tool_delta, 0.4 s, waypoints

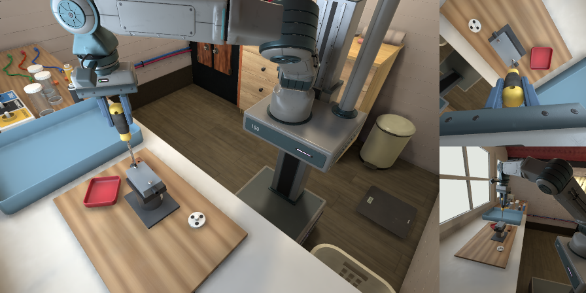R -225 325 452, 0 100 0, -98 0 -22, 29. Camera 616, 0 67 74, 100 0 0

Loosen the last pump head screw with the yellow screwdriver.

R501500502500501392491
